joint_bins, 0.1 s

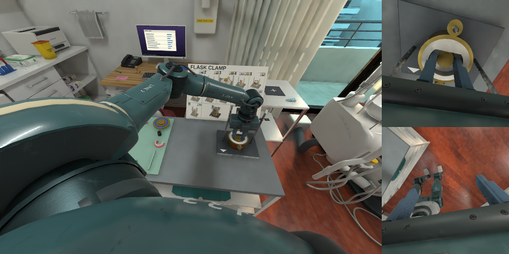R joints -14 134 41 95 -45 103 -148, 373 -303 476, 0 0 -100, 0 -100 0, 110. L joints 84 27 -105 69 -89 71 77, 556 174 53, 0 0 -100, 56 -83 0, 31. Torso joints 495. Base. Head 42 45. Camera 90 55 545, 52 47 -71, 67 -74 0

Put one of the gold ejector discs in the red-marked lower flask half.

128 128 128 128 128 128 128 255 128 128 128 128 128 128 128 63 128 128 128 128 128 128
